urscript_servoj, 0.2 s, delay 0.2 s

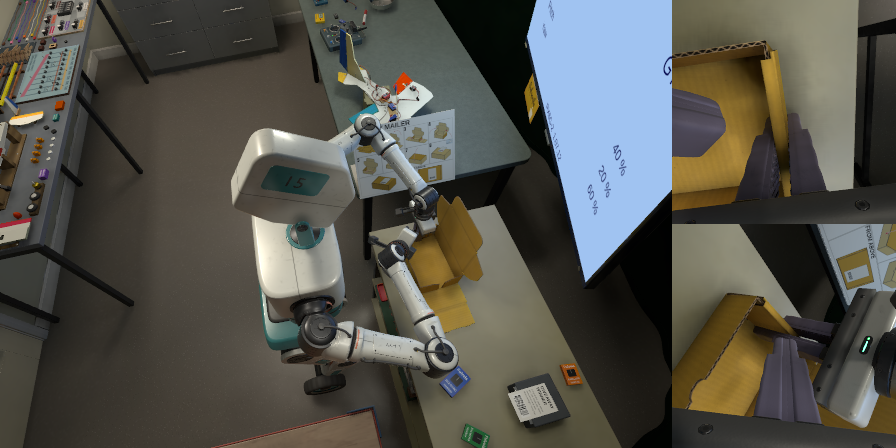R joints 74 23 -92 124 -147 65 -20, 421 92 112, 49 54 -69, 57 40 72, 0. L joints 93 30 -111 96 -89 70 -111, 465 134 21, 0 0 -100, -8 100 0, 9. Torso joints 347. Base. Camera 106 -502 1303, 5 51 -86, 98 -20 -7
servoj([1.2948, 0.4043, -1.6127, 2.1559, -2.5605, 1.1283, -0.3441]) # right
rq_move(255) # right
servoj([1.6246, 0.5321, -1.9373, 1.6706, -1.5552, 1.2262, -1.9388]) # left
rq_move(237) # left
set_torso([0.347])
set_base([0.000, 0.000, 0.0000])

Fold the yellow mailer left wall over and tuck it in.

servoj([1.2339, 0.3160, -1.6689, 2.0707, -2.7111, 1.0768, -0.3176]) # right
servoj([1.6133, 0.5321, -1.9433, 1.6595, -1.5594, 1.2200, -1.9453]) # left
rq_move(241) # left
set_torso([0.346])
set_base([0.000, 0.000, -0.0003])
